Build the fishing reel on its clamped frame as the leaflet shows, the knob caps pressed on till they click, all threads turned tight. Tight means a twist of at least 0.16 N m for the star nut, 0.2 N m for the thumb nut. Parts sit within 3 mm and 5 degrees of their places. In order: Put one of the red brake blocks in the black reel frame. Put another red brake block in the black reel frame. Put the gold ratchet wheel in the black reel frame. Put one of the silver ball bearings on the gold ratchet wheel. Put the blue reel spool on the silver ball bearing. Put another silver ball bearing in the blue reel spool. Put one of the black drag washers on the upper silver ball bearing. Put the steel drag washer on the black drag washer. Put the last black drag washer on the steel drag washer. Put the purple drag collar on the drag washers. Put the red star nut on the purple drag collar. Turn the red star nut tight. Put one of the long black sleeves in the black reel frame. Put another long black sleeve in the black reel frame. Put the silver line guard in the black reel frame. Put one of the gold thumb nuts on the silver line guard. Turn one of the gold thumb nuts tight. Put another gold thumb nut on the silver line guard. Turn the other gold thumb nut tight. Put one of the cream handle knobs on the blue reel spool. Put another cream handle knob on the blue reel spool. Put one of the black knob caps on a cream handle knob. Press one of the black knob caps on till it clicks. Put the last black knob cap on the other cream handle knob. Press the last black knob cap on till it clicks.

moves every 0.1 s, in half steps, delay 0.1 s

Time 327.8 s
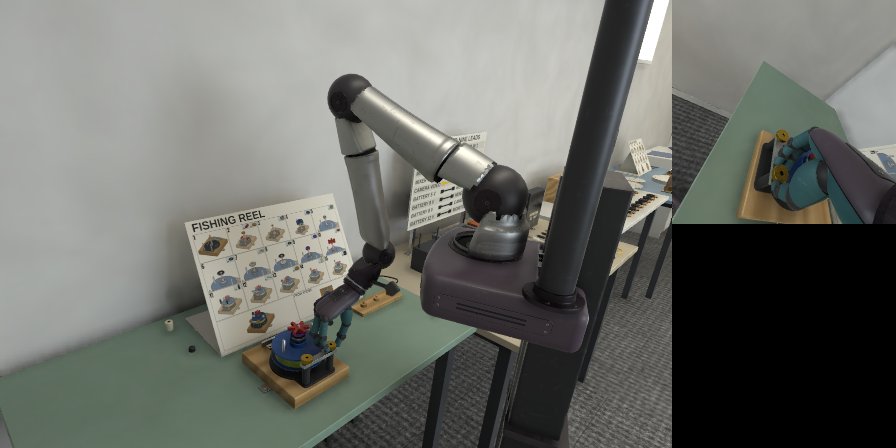C521 R506658468496600497405495469019t514529625i524561625m507563625r490540559l479540554e509525491

R502500502504622500500
R502498502504622500500t504515496r499501498l500501498
R502498502504624500500
R502498502502626500500
R502498500502628502500e486522488
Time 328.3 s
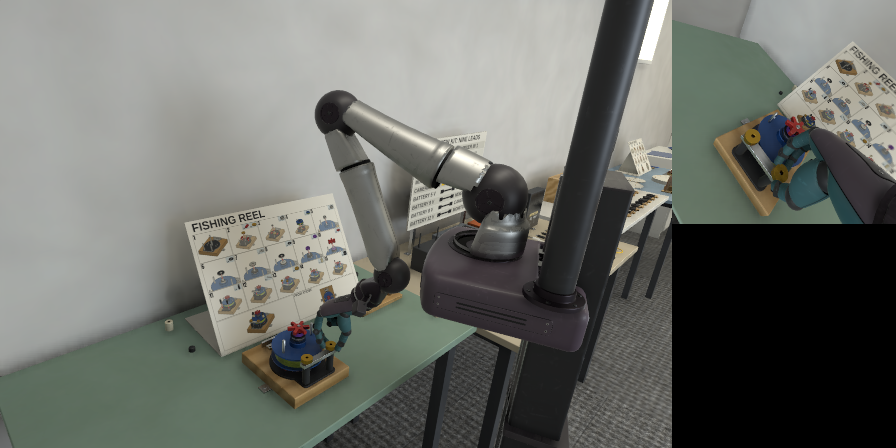C521 R507658468497600502419496558019t515529625i525562625m507563625r490542556l478541551e503532486

R502498500502630502500
R500500500502632500500
R500498502500634500500e510522532
R500498502500634500500
R500498502500634500500e523532558
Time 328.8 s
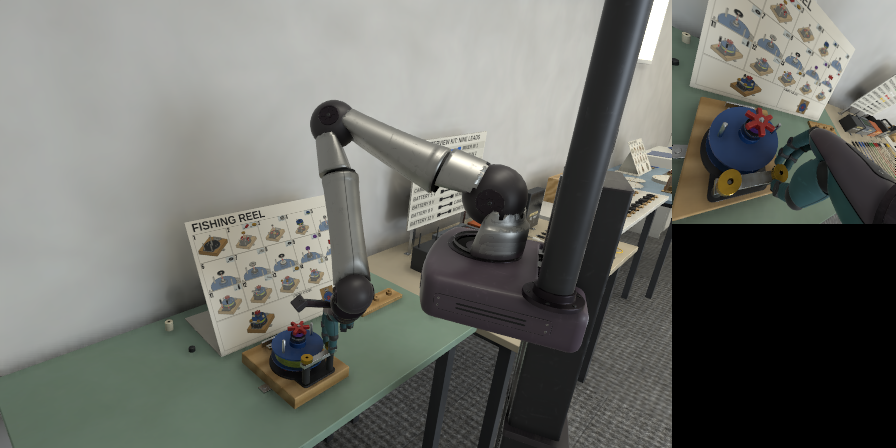C521 R507658468500600504506496600019t516529625i525562625m507563625r490542556l478541551e503537490

R500500502500632498500
R502500502500632498500
R502500502500632500500
R502498504500634500500
R502498504500634500500e563526581
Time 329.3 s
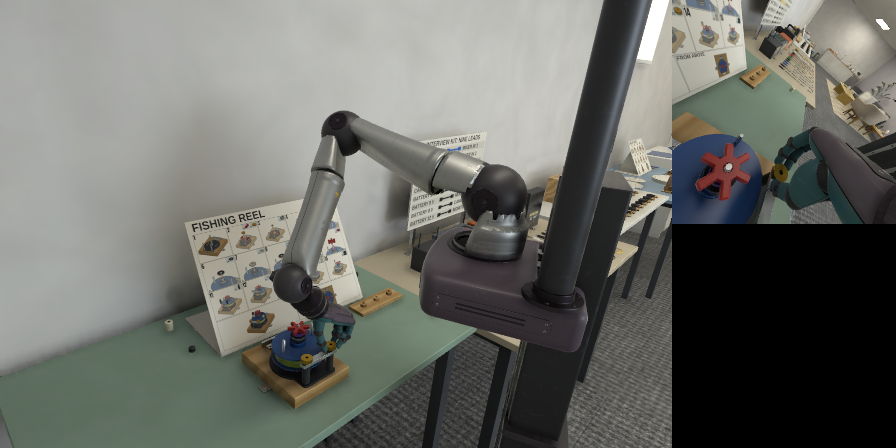C521 R507658468504600503582495557019t516529625i525562625m507563625r490542556l478541551e509543501

R502500504500612500500t500514496r500501500
R502500504500570500500
hold
hold
hold
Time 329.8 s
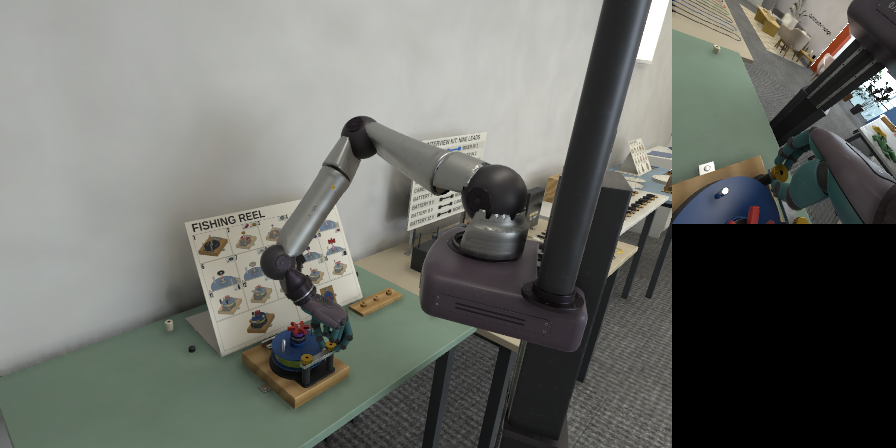C521 R506658468504600499599495489018t514529625i525562625m507563625r490543556l478541551e519546513

Rt502511497i499495499
R504498500500492500500t501504499i499498500m500498499
R504500500502456500500t500499500i500501500m500501500
R504500500502412500500t500497500i500503500m500503500
R502500500502380500500t500496500i500505500m500505500
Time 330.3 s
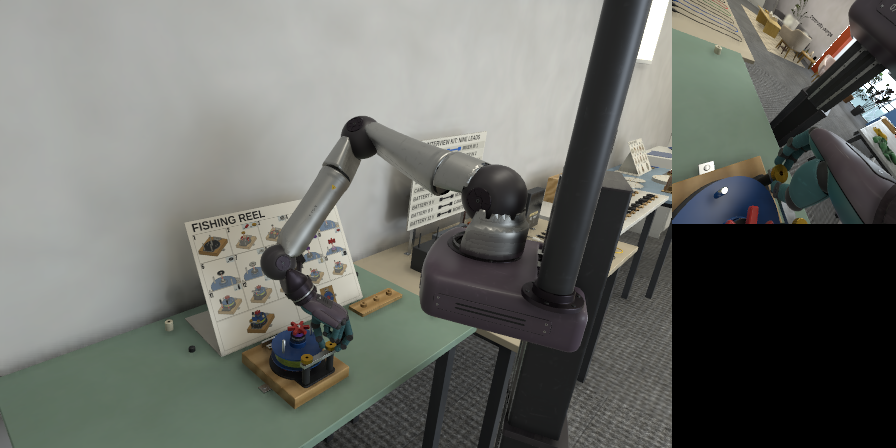C521 R507658468505600500600495503022t515527625i524563625m507564625r490543556l478541551e516545509

R500498500502368500500i500505500m500505500r500498503l501498502e443480425
R500498502502366500500r500498506l501498505
R500498502502366500500i499502500r500498506l500499504
R500500502502366502500r500500502l500499503
R500498500500366502500t500501500r500500502l500500502e475470442
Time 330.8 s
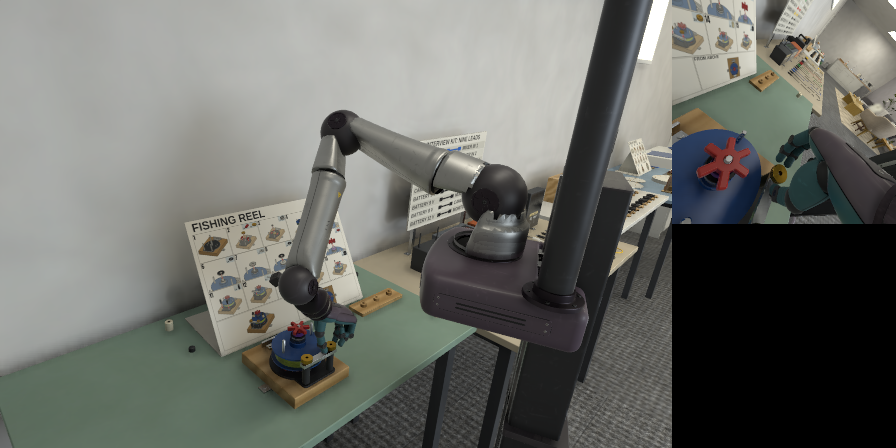C521 R507658468503600504553495585030t515524625i524569625m507569625r490540562l478540555e505539494

R500498500500366502500r500500502
R502498500502366502500r500499503l501500502
R502498500502366502500r500500502e488478464
R502498500500366500500r500500502l500500502
R502498500500368500500
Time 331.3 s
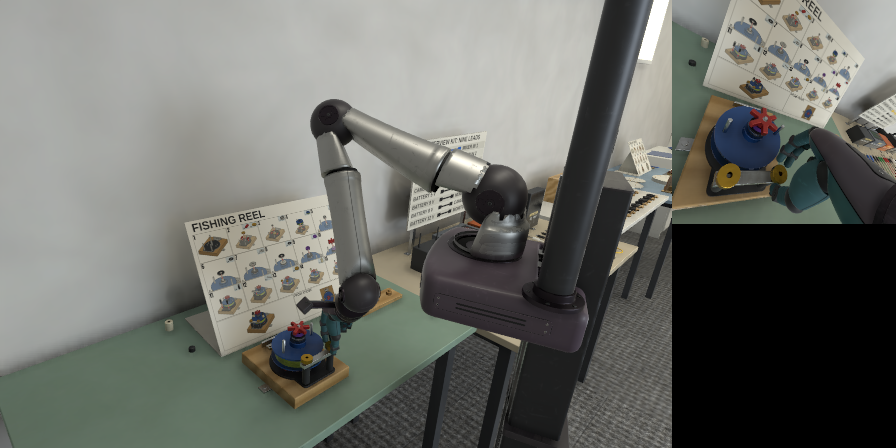C521 R507658468498600504455495589030t515525625i523569625m507569625r490540565l479539558e502534485

R502498500500370502500l500500501
R504498498498374502500e520478522
R504498498498376502500
R504498500498376500500
R504500502500374500500
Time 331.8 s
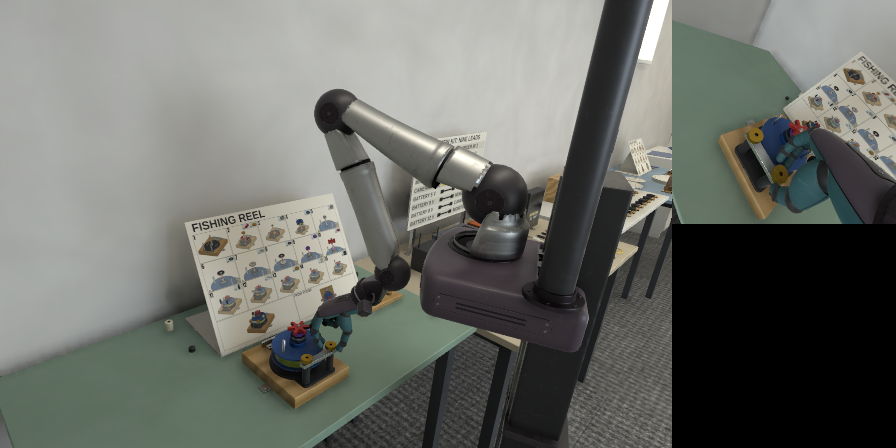C521 R506658468495600500401495514030t515525625i523569625m507569625r490540566l479539559e506528488

R504500502500374500500
R504500504500376502500e512470496
R506498506500374500500
R504500506500372500500e479490450
R504500506502368498500
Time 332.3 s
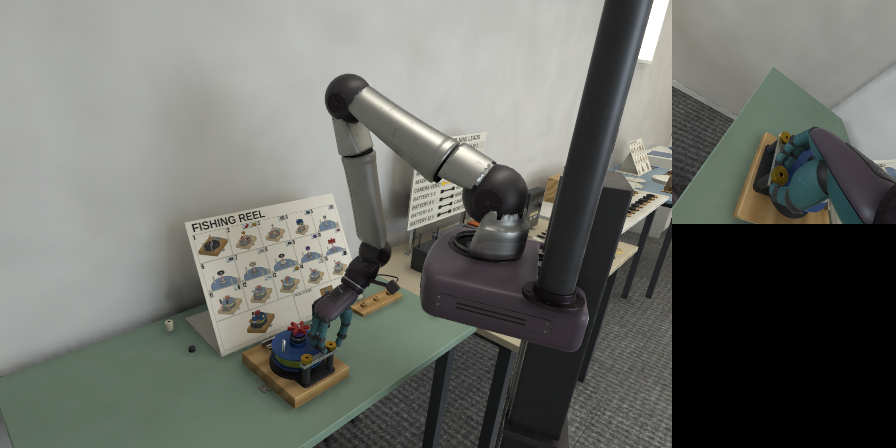C521 R506658467496600496431495427030t515524625i523569625m507569625r490540566l479539559e508522487

R502500504502366498500
R502500504500386498500
R502500504500428498500
hold
hold
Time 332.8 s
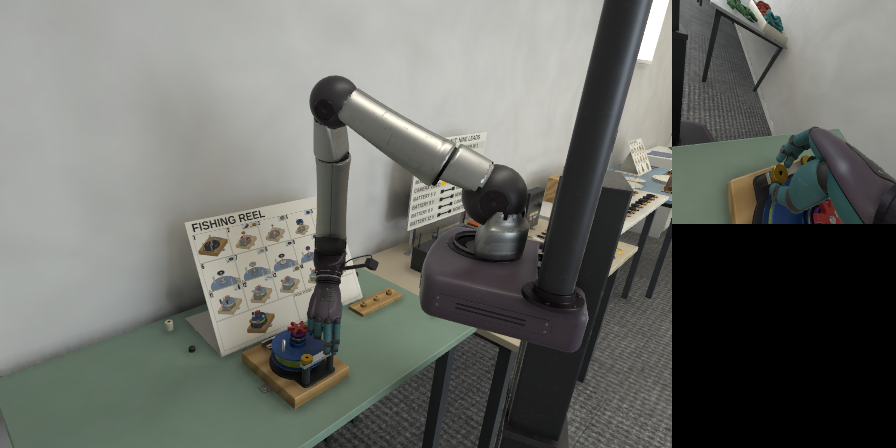C521 R506658468500600495504495400030t515524625i523569625m507569625r490540566l479539559e501524473

hold
hold
Rt500507500i500495500m500495500
hold
Rt500506500i500495500m500495500
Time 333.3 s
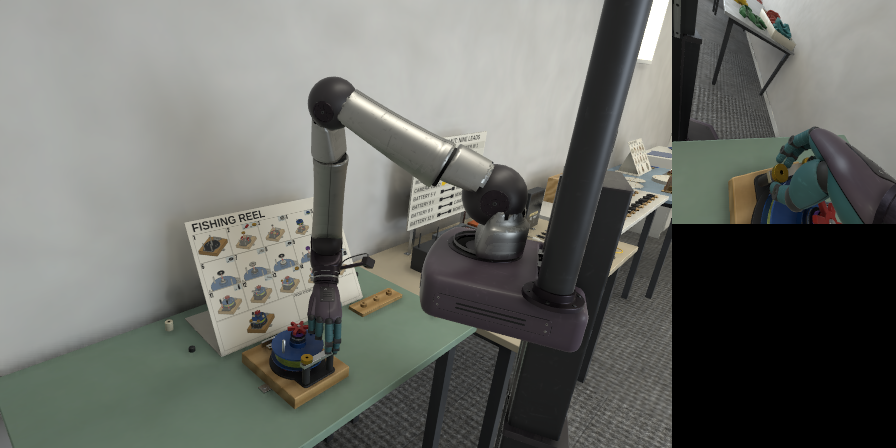C521 R506658468500600495506495400024t515528625i524566625m507566625r490540566l479539559e501524473

R504498500500502500500t500501499i500495500
Rt500506498i500498499m500498499
R502498500500508500500t501512497i499497499m500496498r500501498l500500498
R502498500500546500500t501516496i499496498m499494497r500500497l501500497
R504498500500588500500t501514496i499495498r500500497
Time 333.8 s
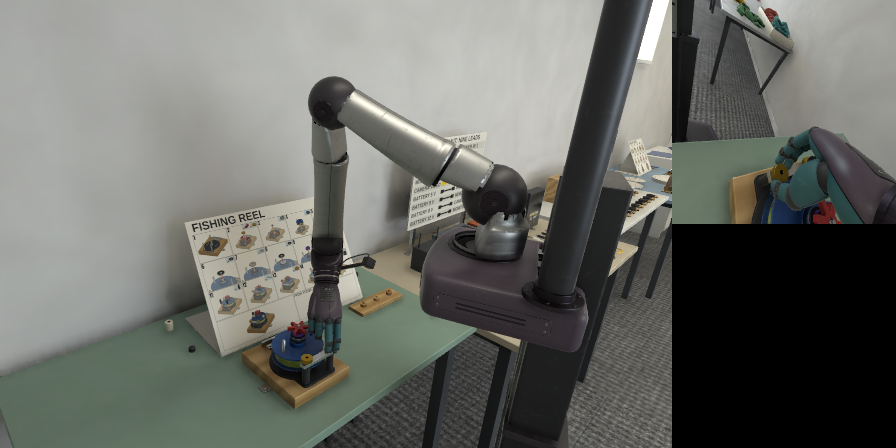C521 R506658468500600495502495400020t515529625i524564625m507564625r490540565l478539558e501524474

R504498500500620502500r500500497l501501497
R502498498500630502500m500496499r500500497e541494582
R502498498500630502500r500500497l500500498
R502498498498628500500r500500497l500500498e512516538
R502498498500626500500
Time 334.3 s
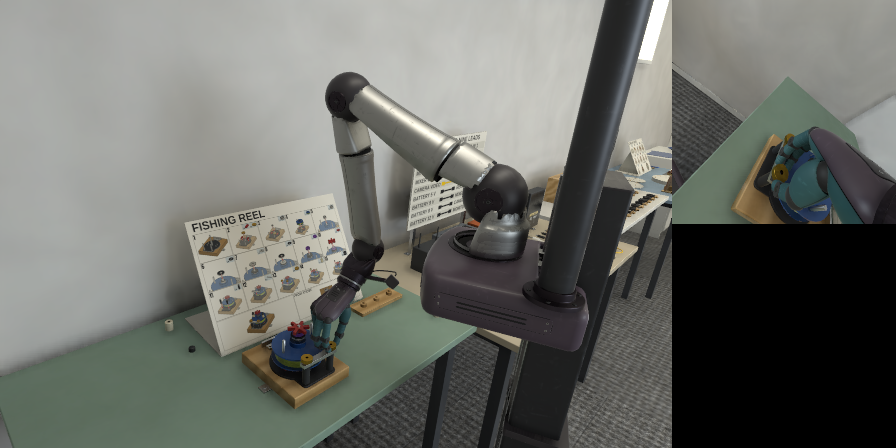C521 R507658468496600497417495444019t514530624i523563625m506563625r490540560l479540554e509523490

R500498500500626500500t503514496r500501497l500501498
R500498500502624500500
R502498500502622500500
R502498500504622500500r500501499l500501499
R502500502504624500500
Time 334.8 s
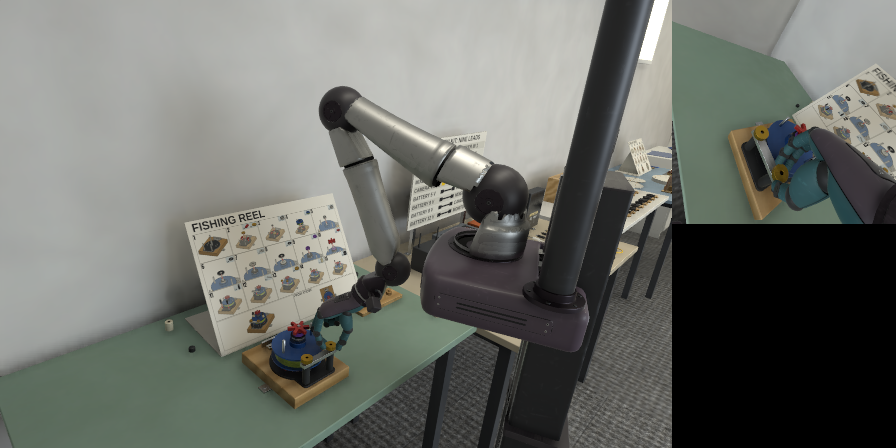C521 R507658468496600500403496526019t514529624i523563625m506563625r490541557l478541552e506529489

R502498502502628500500
R502498502502630500500r499501499e490522494
R502498500502632500500
R502498502502632500500
R500498502500634500500e510522532
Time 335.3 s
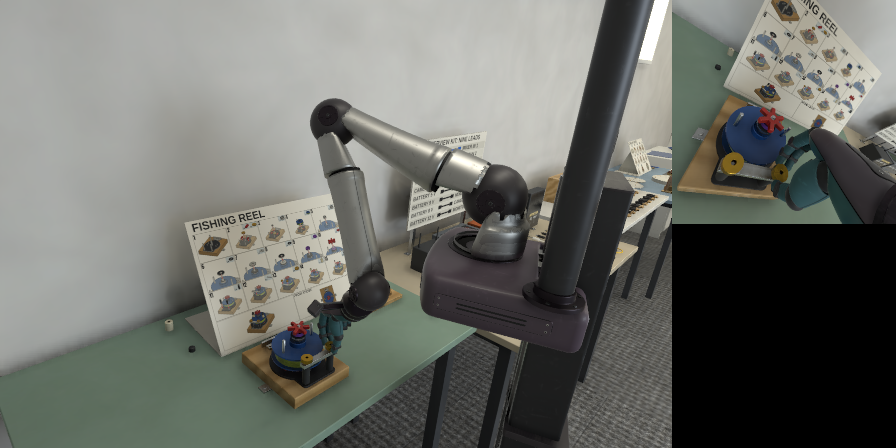C521 R507658468498600504467495594019t515529624i523563625m506563625r490542556l478542551e502535486

R502500502500634500500
R502498502500634498500e523532558
R502498502500634498500
R502498504500634498500
R502500504500632500500
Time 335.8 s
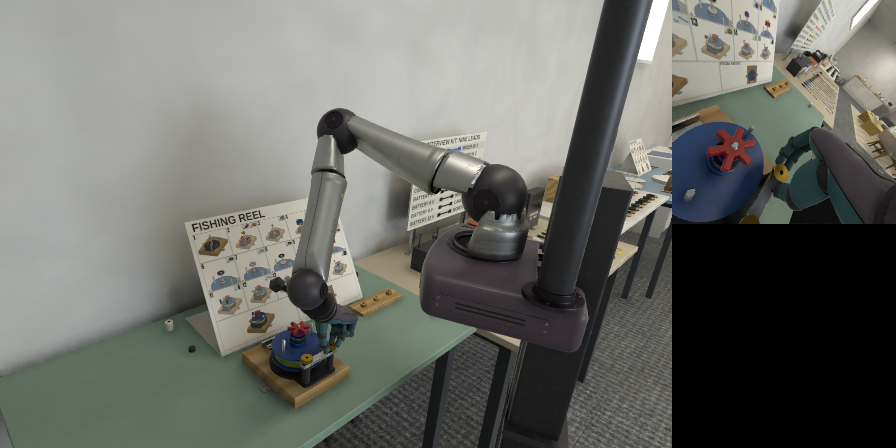C521 R506658468503600503571495570019t515529624i524563625m506563625r490542556l478542551e507542498

R502500504500632500500
R504500504500634500500e565528583
R504498504500610500500
R504498504500566500500
hold
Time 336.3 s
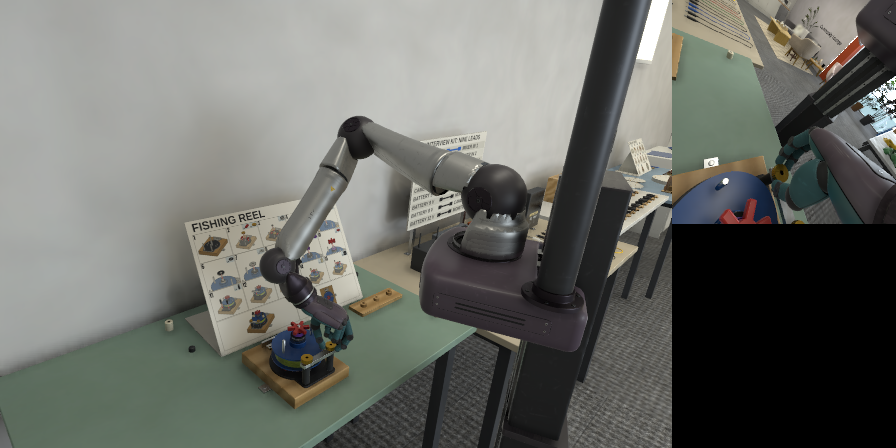C521 R506658468504600500600496495019t514530624i523563625m506563625r490542556l478542551e517546511

hold
hold
Rt503510498i499497500m500497499
R504498500500494500500t501504500i500499500m500499500
R504498500500456500500t500499500i500501500m500501500
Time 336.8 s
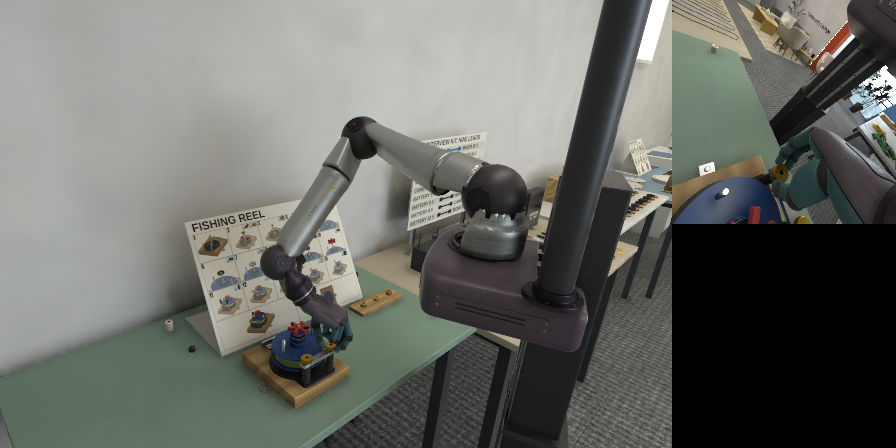C521 R506658468504600500599496489019t514529625i523563625m506563625r490542556l478542551e519546513

R504500500500412500500t500497500i500503500m500503500
R504500500500380500500t500497499i500505500m500505500
R502500498500370500500i500502500
R502498500502368500500e451476427
R502498500502366500500t499499500
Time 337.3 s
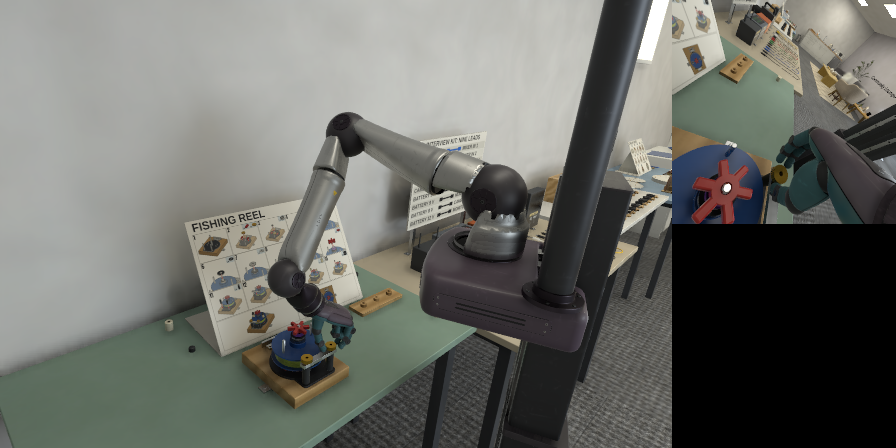C521 R507658468504600502582496557028t515525624i523567625m506568625r490542556l478542551e510543503

R502498500502366500500
R502498500502366500500
R502500500500368502500e481474450
R502498500500368502500t501500500i500501500r500498502l500499501
R502498500500366502500i500502500r500498506l501498505
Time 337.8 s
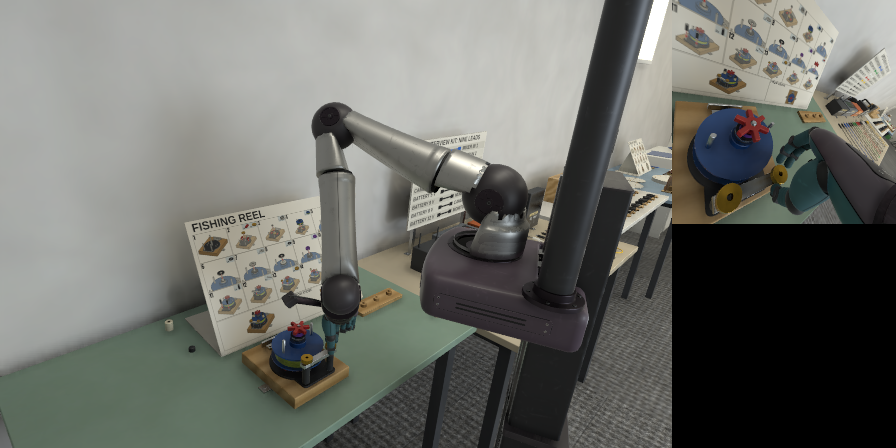C521 R507658469499600505484495599029t514524624i523567625m506569625r490542556l478541551e502536487

R502498500500366500500m500501500l500499504e498480482
R504498498500368500500l500499503
R504498498500372500500r500500502l500500502
R504498498498376502500r500500502
R506500500498378502500r500500502l501500502
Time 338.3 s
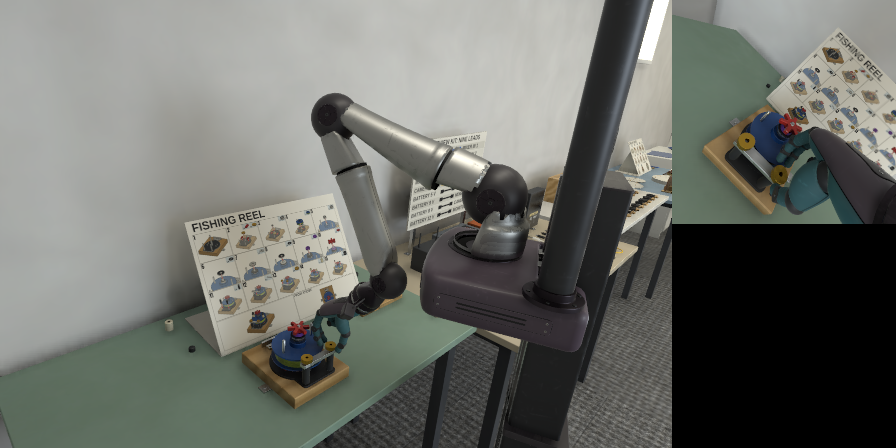C521 R506658468496600502409495540030t515524624i523569625m506569625r490540563l478540557e503531486

R506498502498378500500r500500502
R506498502500374500500i500501500r500500502l500500502
R504498502500372500500r500500502
R506500504500372500500l500500501e514470496
R506500506500372500500e496480474
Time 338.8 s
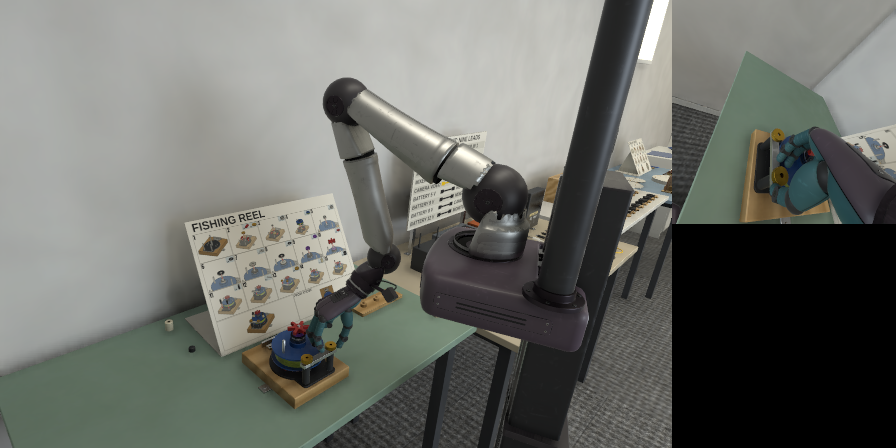C521 R506658467495600498410495457031t515524624i523569625m506570625r490540566l478540559e508524490

R504500506500370500500
R504500506500368498500
R502500506502368498500
R502500506502392498500
R502500504500434498500
